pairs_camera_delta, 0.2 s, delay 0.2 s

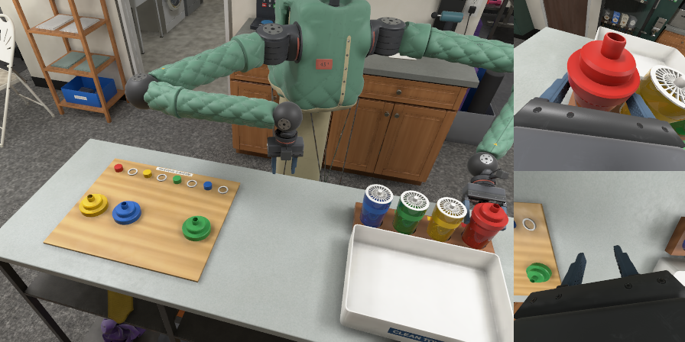R 88 -5 1205, -1 74 67, 100 -1 2, 52. L 703 160 1123, -24 86 -44, -97 -18 18, 92. Base. Camera 987, 1 -74 -67

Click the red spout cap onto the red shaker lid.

R: position x=-96 y=-10 z=+26 rotation rx=+0.2 ry=-3.1 rz=-2.9 | L: position x=+0 y=+1 z=+0 | base forward=+0 left=+0 turn_left=+0.0
